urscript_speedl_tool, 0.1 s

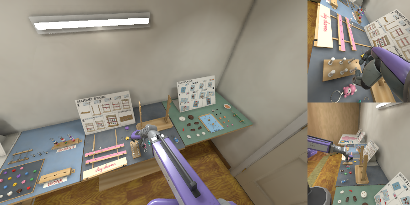R -128 827 460, 0 100 0, -93 0 37, 4, tips 17 31 104, 18 64 105, 7 36 87, -9 32 79, -18 32 71. Base. Camera 877, 0 67 74, 100 0 0

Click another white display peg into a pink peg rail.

speedl(in_tool([-0.004, -0.008, 0.008, 0.00, 0.00, 0.00]), a=5)
rq_move(244)
set_thumb([0.000, 0.000, 0.000])
set_index([0.000, 0.000, 0.000])
set_middle([0.000, 0.000, 0.000])
set_ring([0.000, 0.000, 0.000])
set_little([0.000, 0.000, 0.000])
set_base([0.000, 0.000, 0.00])
